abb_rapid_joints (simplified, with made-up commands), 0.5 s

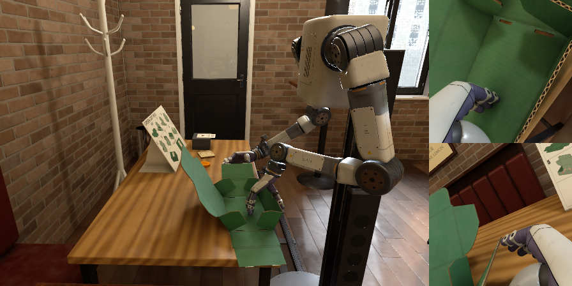R joints -25 19 1 78 136 -51 -62, 339 -200 880, 22 93 -30, 96 -16 21, 96, tips 15 -12 123, 21 106 124, 4 106 125, -13 106 121, -28 104 102. L joints -18 12 -46 109 -26 -79 31, 245 72 834, -23 31 -92, -93 20 30, 96, tips 15 13 122, 21 -106 124, 4 -106 125, -12 -106 122, -29 -104 102. Torso joints 905. Base. Camera 417 995 1413, 2 -94 -33, -100 -2 0
T_ROB_R: MoveAbsJ [-25.3,19.3,0.7,78.3,135.7,-51.0,-62.2], v10, fine, tool0;
T_ROB_R: g_MoveTo 96.0;
T_ROB_R: Set_thumb [15.1,-12.1,123.0];
T_ROB_R: Set_index [21.2,105.9,124.1];
T_ROB_R: Set_middle [4.2,106.0,125.0];
T_ROB_R: Set_ring [-12.9,106.5,121.3];
T_ROB_R: Set_little [-27.9,104.3,102.2];
T_ROB_L: MoveAbsJ [-17.6,12.4,-46.3,108.7,-26.2,-78.6,31.1], v10, fine, tool0;
T_ROB_L: g_MoveTo 96.0;
T_ROB_L: Set_thumb [15.1,12.6,122.4];
T_ROB_L: Set_index [21.2,-105.7,124.2];
T_ROB_L: Set_middle [3.9,-106.1,125.3];
T_ROB_L: Set_ring [-12.1,-106.4,121.8];
T_ROB_L: Set_little [-28.5,-104.4,102.2];
Set_torso [905.2];
Set_base [0.0,0.0,0.0];

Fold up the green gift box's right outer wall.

T_ROB_R: MoveAbsJ [-14.3,22.8,-7.3,72.8,131.0,-51.4,-52.8], v100, fine, tool0;
T_ROB_R: Set_thumb [15.2,-12.0,123.0];
T_ROB_R: Set_index [20.4,105.3,123.9];
T_ROB_R: Set_middle [4.3,106.1,125.0];
T_ROB_R: Set_ring [-12.8,106.4,121.4];
T_ROB_R: Set_little [-28.0,104.2,102.6];
T_ROB_L: MoveAbsJ [-15.6,16.3,-47.8,107.0,-22.0,-73.2,25.9], v40, fine, tool0;
T_ROB_L: Set_thumb [15.2,11.9,122.6];
T_ROB_L: Set_index [21.3,-106.1,124.0];
T_ROB_L: Set_middle [3.6,-106.1,125.2];
T_ROB_L: Set_ring [-12.0,-106.6,121.7];
T_ROB_L: Set_little [-28.4,-104.6,102.4];
Set_base [0.1,0.1,0.0];
